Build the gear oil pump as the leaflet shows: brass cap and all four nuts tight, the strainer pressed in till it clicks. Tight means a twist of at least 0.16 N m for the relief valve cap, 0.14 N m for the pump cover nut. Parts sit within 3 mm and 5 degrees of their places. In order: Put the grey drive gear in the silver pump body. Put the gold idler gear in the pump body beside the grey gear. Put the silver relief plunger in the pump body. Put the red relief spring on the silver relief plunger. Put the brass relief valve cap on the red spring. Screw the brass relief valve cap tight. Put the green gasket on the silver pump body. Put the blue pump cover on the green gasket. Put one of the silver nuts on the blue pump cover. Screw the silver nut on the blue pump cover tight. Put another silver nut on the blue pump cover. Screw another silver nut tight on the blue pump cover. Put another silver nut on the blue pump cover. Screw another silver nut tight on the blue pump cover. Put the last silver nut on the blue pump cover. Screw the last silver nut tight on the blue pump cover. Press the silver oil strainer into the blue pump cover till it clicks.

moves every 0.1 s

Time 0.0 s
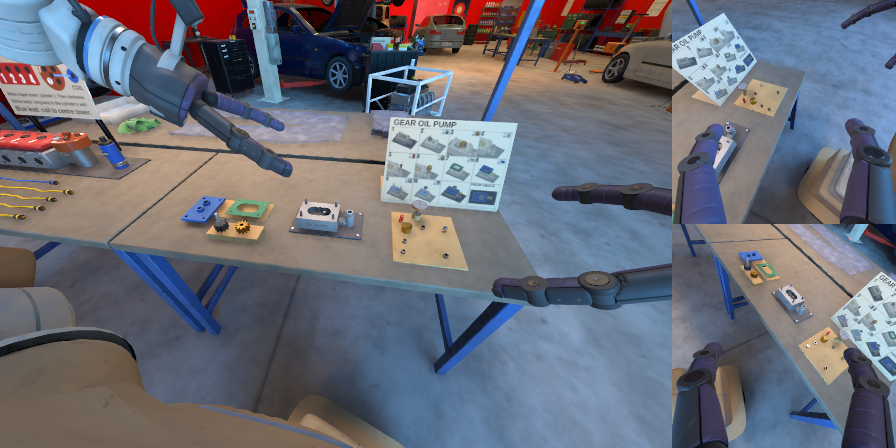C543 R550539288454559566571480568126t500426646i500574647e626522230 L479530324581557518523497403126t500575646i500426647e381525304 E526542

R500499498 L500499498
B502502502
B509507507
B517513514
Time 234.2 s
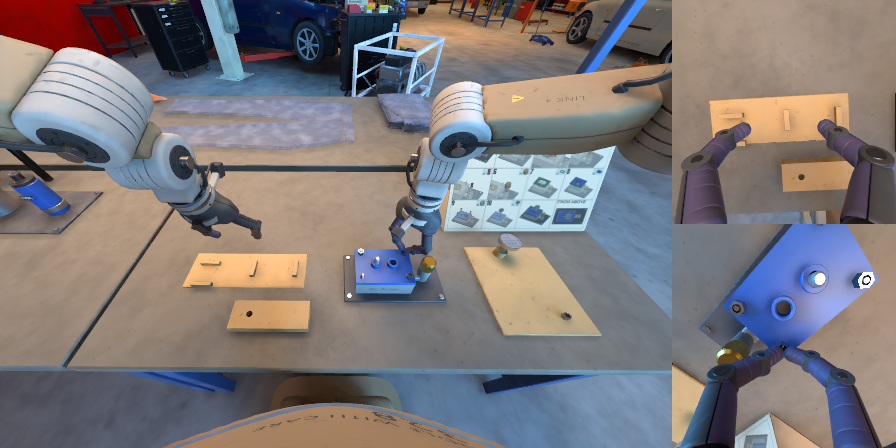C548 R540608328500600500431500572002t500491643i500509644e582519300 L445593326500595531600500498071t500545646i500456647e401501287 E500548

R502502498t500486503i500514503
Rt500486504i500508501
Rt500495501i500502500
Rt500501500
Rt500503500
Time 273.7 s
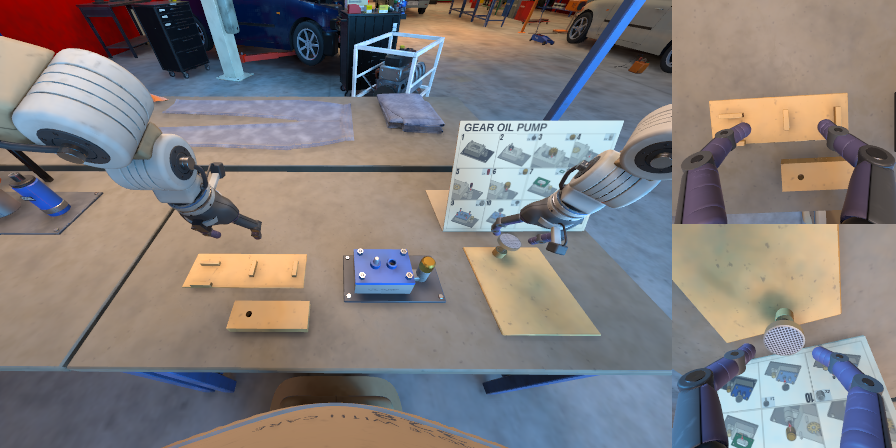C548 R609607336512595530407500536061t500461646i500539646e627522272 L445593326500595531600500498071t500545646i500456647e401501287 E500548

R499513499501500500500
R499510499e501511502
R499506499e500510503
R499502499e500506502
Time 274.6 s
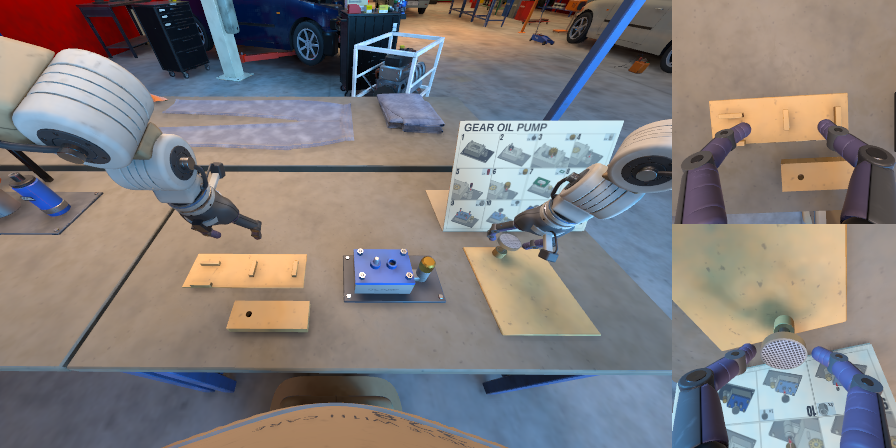C548 R609612336512594531407500536057t500463646i500537646e628527272 L445593326500595531600500498071t500545646i500456647e401501287 E500548

Rt500505500i500495500
Rt500505500i500495500
Rt500505500i500495500
Rt500505500i500495500
Rt500502499
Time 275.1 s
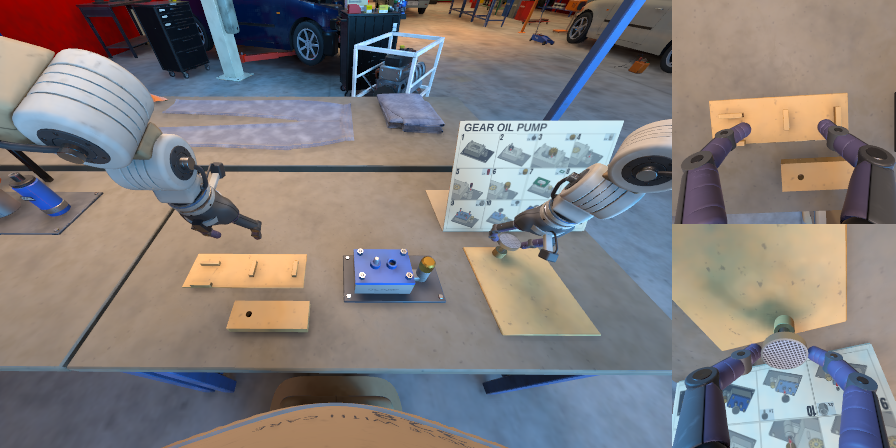C548 R609612336512594531407500536047t500469646i500532647e628527272 L445593326500595531600501498071t500545646i500456647e401501287 E500548

Rt500508498i500487497
Rt500514496i500479494
Rt500516496i500476493
Rt500517495
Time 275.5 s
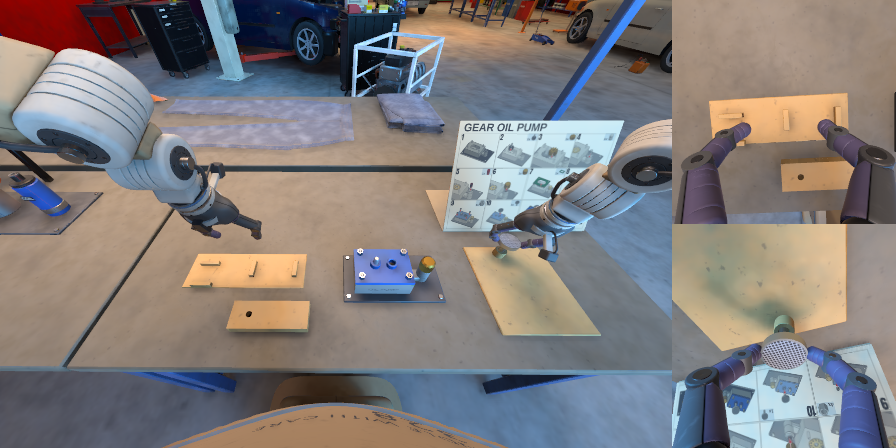C548 R609612336512594531407500536044t500470646i500531646e628527272 L445593326500595531600501498071t500545646i500456647e401501287 E500548

Rt500516496
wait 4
R499497499
R499494499
R499490499
R499486499
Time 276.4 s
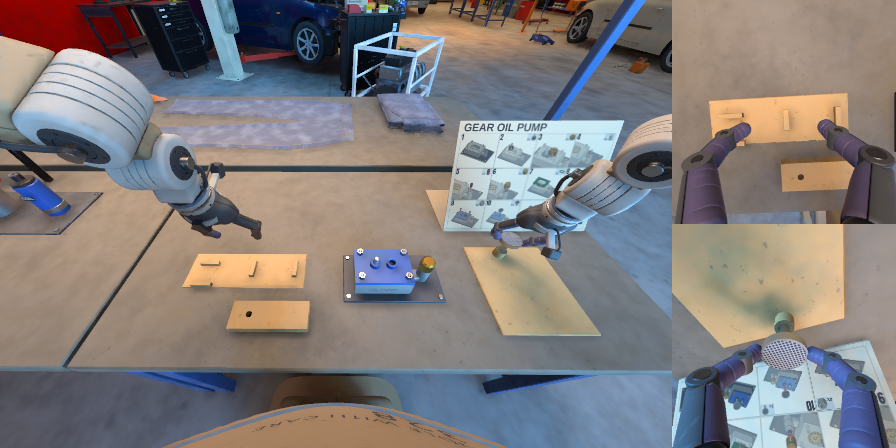C548 R609610336512594531407500536044t500470646i500531646e628526272 L445593326500595531600501498071t500545646i500456647e401501287 E500548

R495481498
R489475496
R481470495
R471464493e486475508
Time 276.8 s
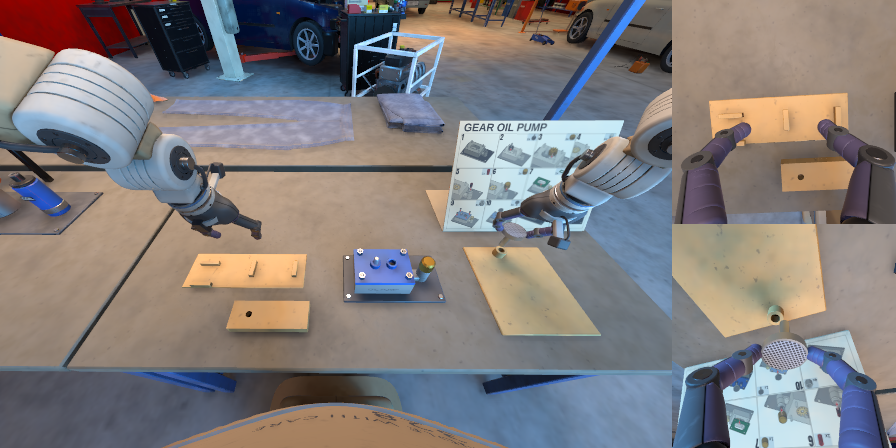C548 R605601335512594531407500536044t500470646i500531646e627522272 L445593326500595531600501498071t500545646i500456647e401501287 E500548

R463464492e480467510
R458470490e474466512
R454481489e470469514
R449490488e465472517
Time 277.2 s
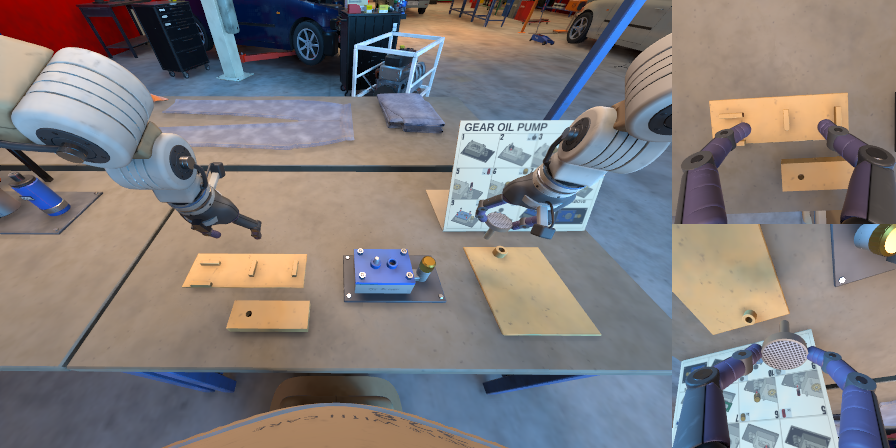C548 R584588330512594531407500536044t500470646i500531646e617507276 L445593326500595531600501498071t500545646i500456647e401501287 E500548

R447496487e463481520
R447498487e461488521
R447499488e458489520
R446499488e452485516
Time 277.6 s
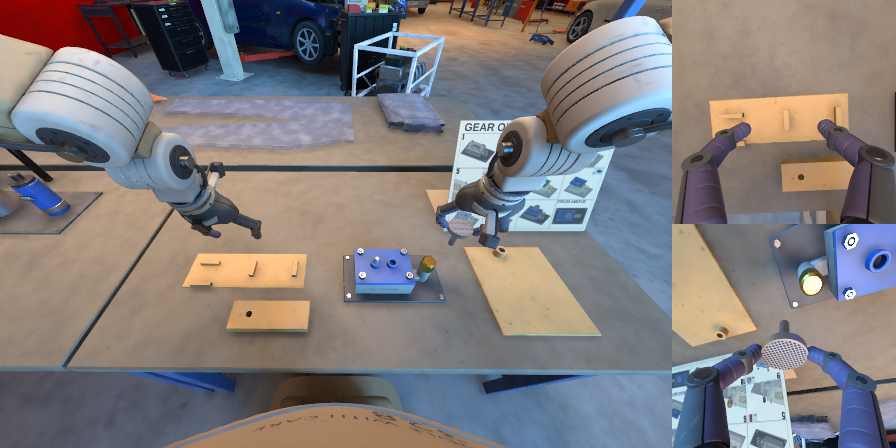C548 R564588326512594531407501536044t500470646i500531646e599500284 L445593326500595531600501498071t500545646i500456647e401501287 E500548

R447500487e451487512
R449501487e453494511
R454504489e457501511
R458508490e460505510
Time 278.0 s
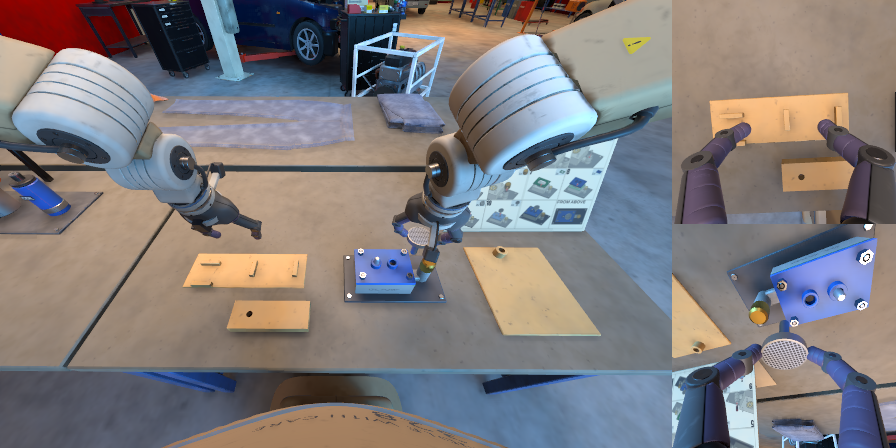C548 R540590321512594531407501536044t500470646i500531646e578496289 L445593326500595531600500498071t500545646i500456647e401501287 E500548

R468509492e469507507
R480507494
R489504496
R496501498
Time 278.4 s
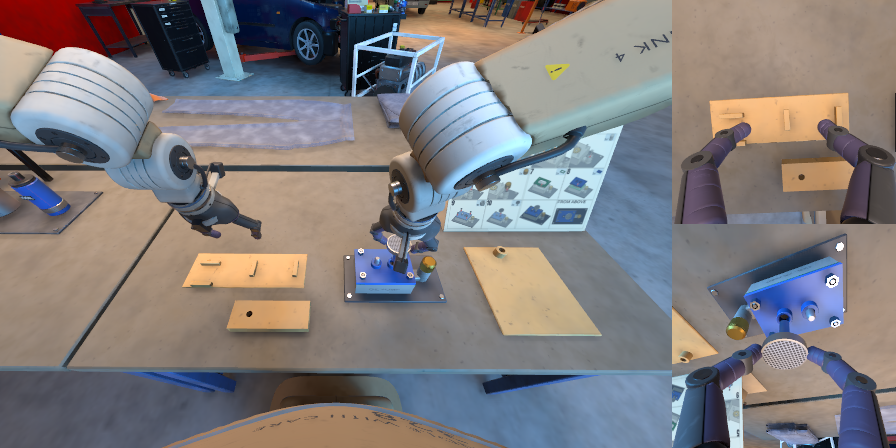C548 R532593319512594531407501536044t500470646i500531646e568498291 L445593326500595531600500498071t500545646i500456647e401501287 E500548

hold
hold
hold
hold
R502499499
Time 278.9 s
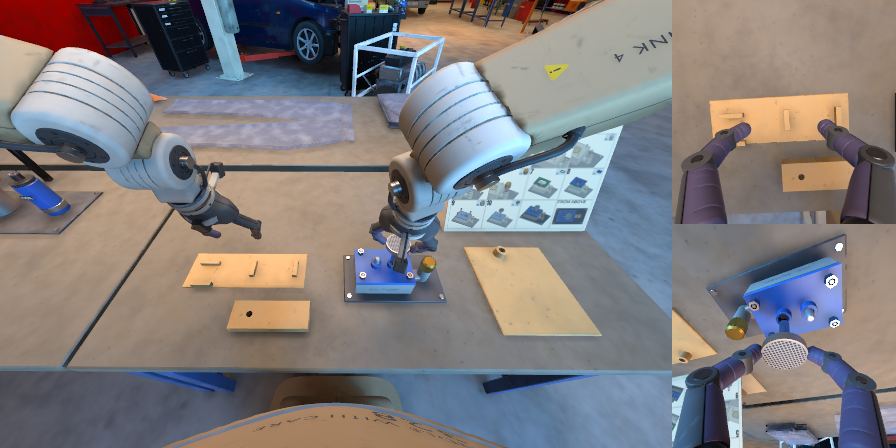C548 R531593319512594531407500536044t500470646i500531646e568498291 L445593326500595531600500498071t500545646i500456647e401501287 E500548

R503499499
hold
hold
hold
R500500498500500501500
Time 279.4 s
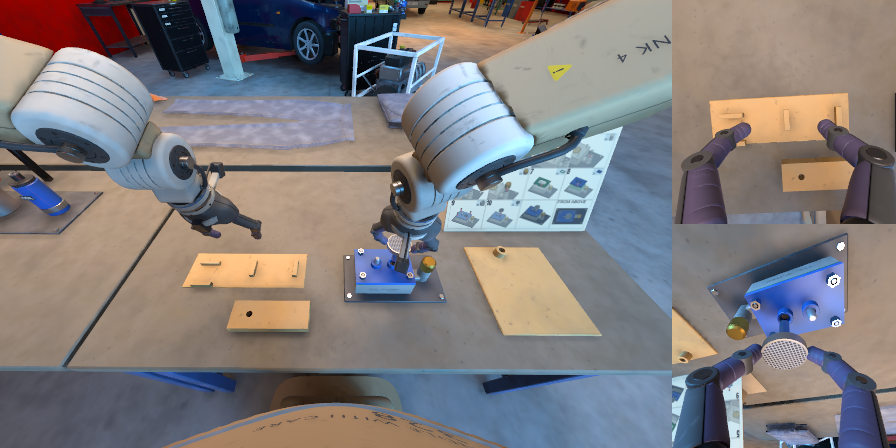C548 R532593319512594531407500536044t500470646i500531646e568498291 L445593326500595531600500498071t500545646i500456647e401501287 E500548

R500501497500500502500
R501501497
R501502498
R500503499
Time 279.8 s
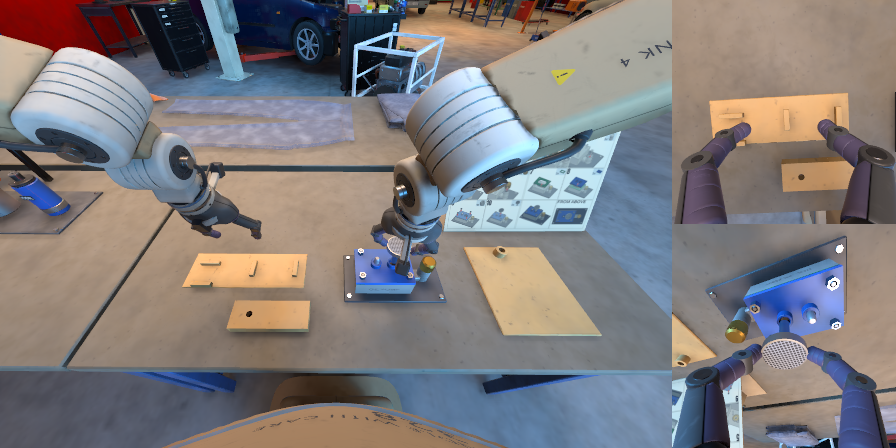C548 R532594318510595530407499536044t500470646i500531646e569499292 L445593326500595531600500498071t500545646i500456647e401501287 E500548

R500503499
R501504499
R501505498501500500500
R501505498
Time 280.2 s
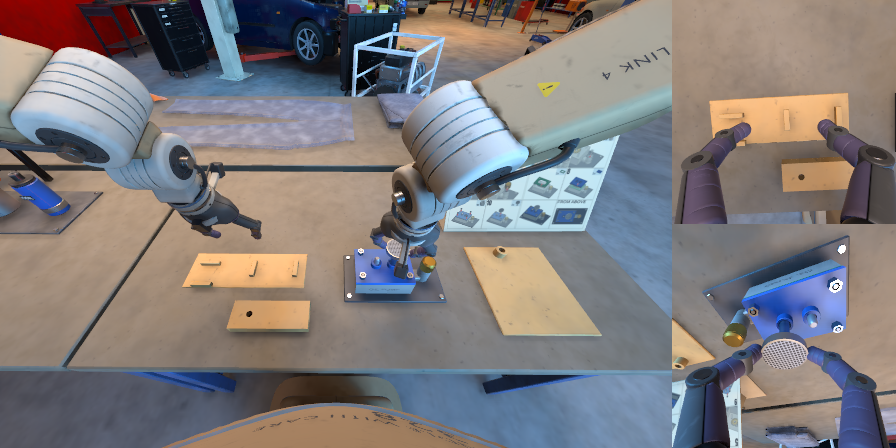C548 R532596318510595531407499536044t500470646i500531646e569501293 L445593326500595531600500498071t500545646i500456647e401501287 E500548

R501505499
R500504499
R500503499
R501502499
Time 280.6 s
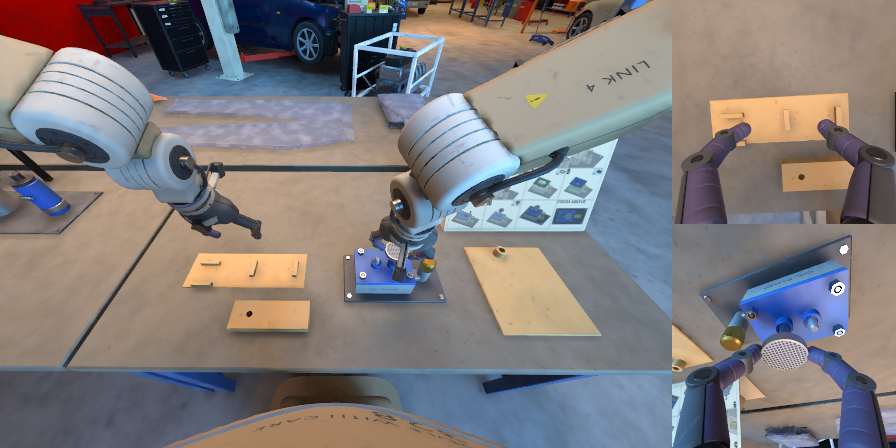C548 R532598319510594531407498536044t500470646i500531646e568502294 L445593326500595531600500498071t500545646i500456647e401501287 E500548

hold
hold
R501500499
R501498499
R501497499
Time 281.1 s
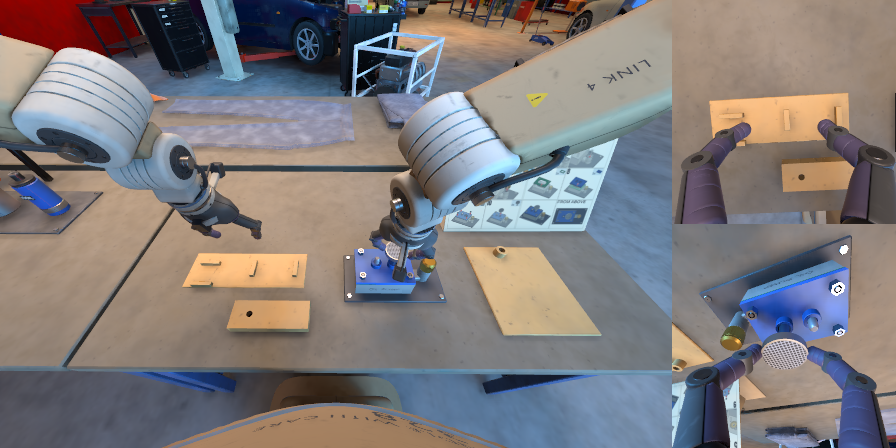C548 R532598318510594531407499536044t500470646i500531646e568502294 L445593326500595531600500498071t500545646i500456647e401501287 E500548

R501496499
hold
R501496499
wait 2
Rt500512497i500482495
Rt500504499i500494499
Rt500499500i500501500
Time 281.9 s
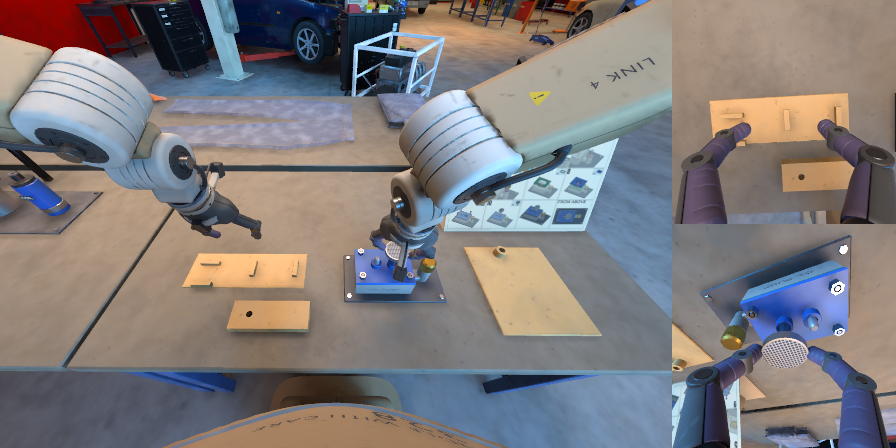C548 R532598318510595531407499536045t500470646i500531647e569501293 L445593326500595531600500498071t500545646i500456647e401501287 E500548

Rt500497500i500503500
Rt500495500i500505500
Rt500492500i500507500
Rt500494500i500504500
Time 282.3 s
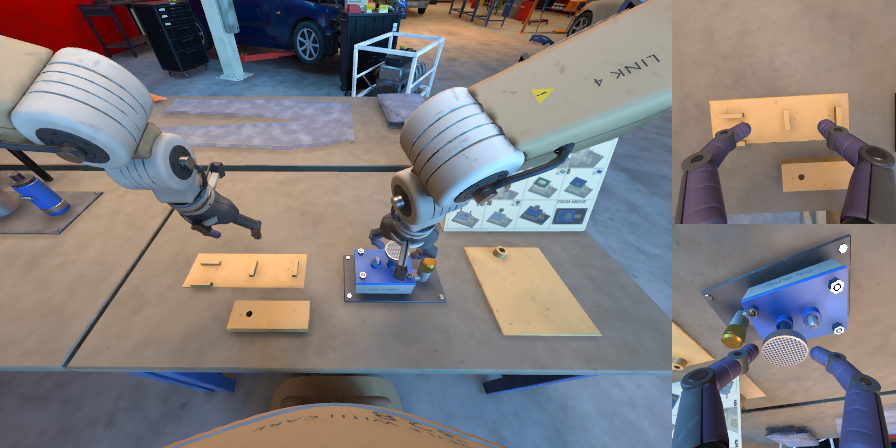C548 R532597319510594531407498536055t500465646i500536647e569501293 L445593326500595531600500498071t500545646i500456647e401501287 E500548

hold
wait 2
R501498498
R502493498
R504487499
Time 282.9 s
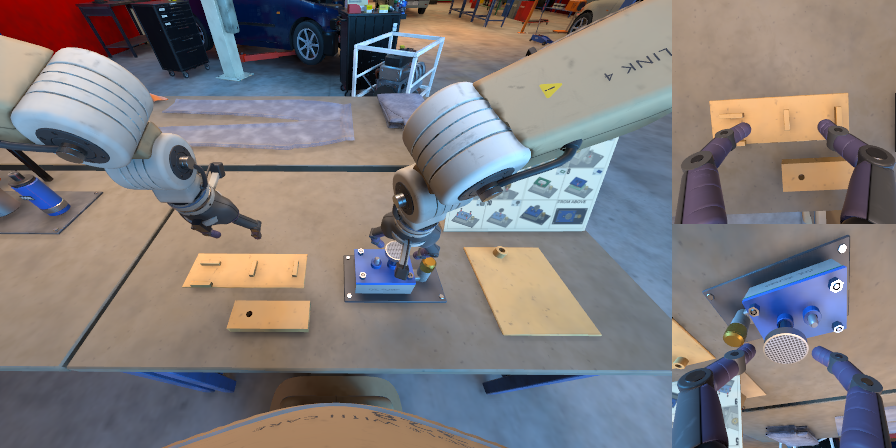C548 R532596318510594531407498536060t500461646i500538647e569500293 L445593326500595531600500498071t500545646i500456647e401501287 E500548

R510479499
R518472499
R529471499e531482484
R538476499
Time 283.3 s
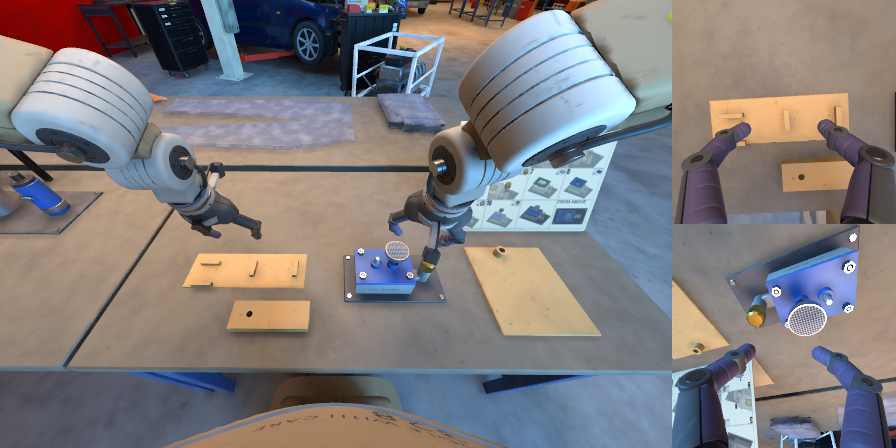C548 R542584319510594532407498536060t500461646i500538647e579494288 L445593326500595531600500498071t500545646i500456647e401501287 E500548

R545484499
R547493500
R544500500
R537505499
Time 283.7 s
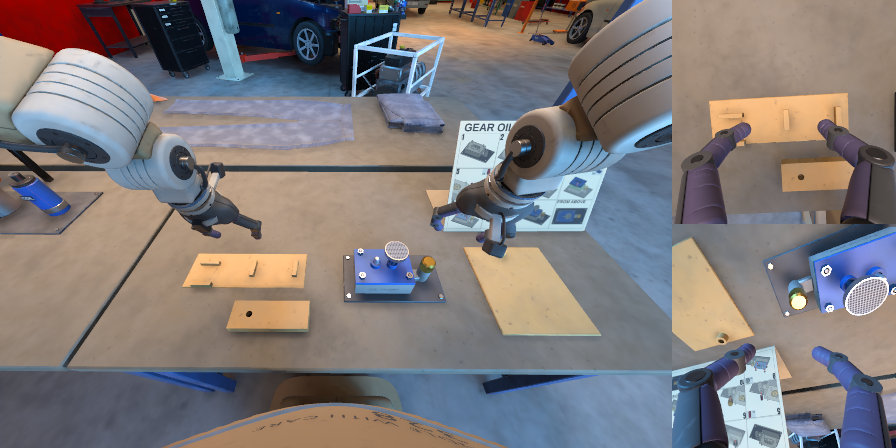C548 R561583319510595531407498535060t500461646i500538647e598494281 L445593326500595531600500498071t500545646i500456647e401501287 E500548

R526505499e520507493
R514504499
R506501499
hold
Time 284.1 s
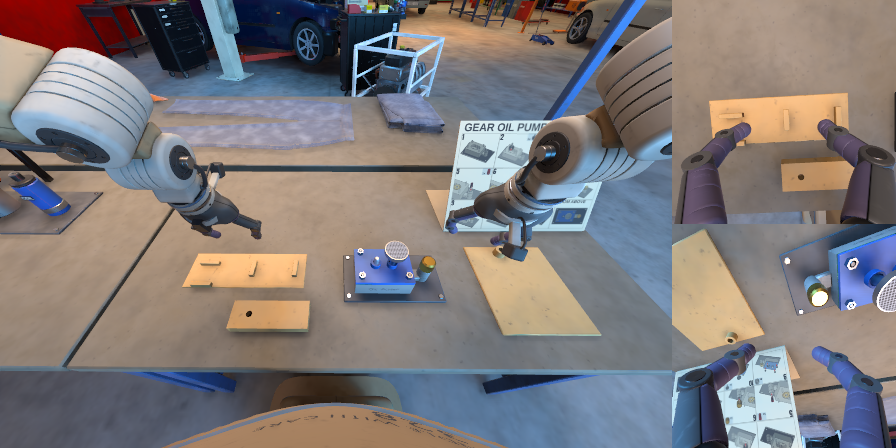C548 R567584319510594531407498536060t500461646i500538647e605496278 L445593326500595531600500498071t500545646i500456647e401501287 E500548

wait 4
R499498499
hold
hold
hold
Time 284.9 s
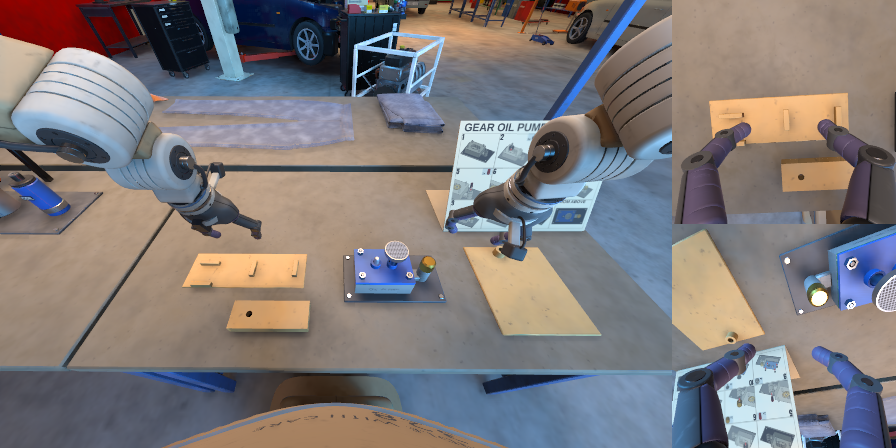C548 R567584319510594531407498536060t500461646i500538647e604496279 L445593326500595531600500498071t500545646i500456647e401501287 E500548

hold
hold
hold
hold
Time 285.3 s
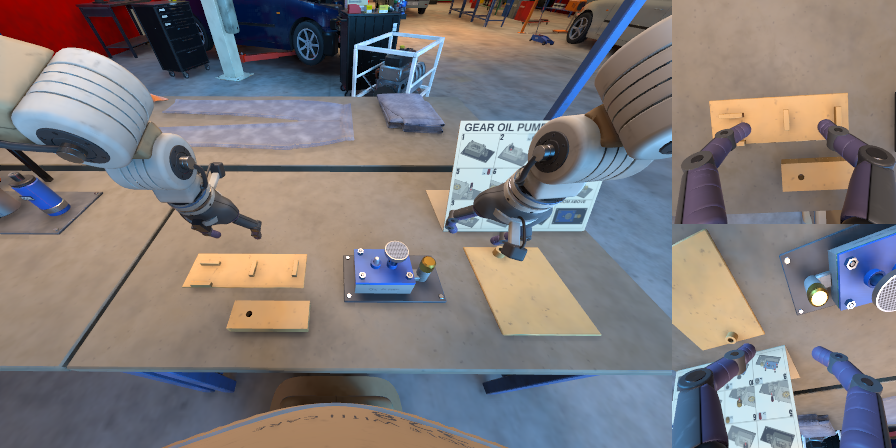C548 R567584319510594531407498536060t500461646i500538647e604496279 L445593326500595531600500498071t500545646i500456647e401501287 E500548

hold
hold
hold
hold
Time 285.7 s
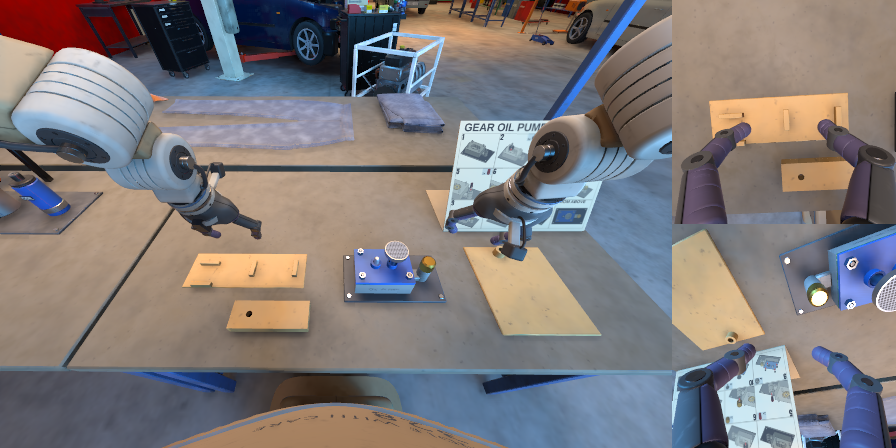C548 R567584319510594531407498536060t500461646i500538647e604496279 L445593326500595531600500498071t500545646i500456647e401501287 E500548

done
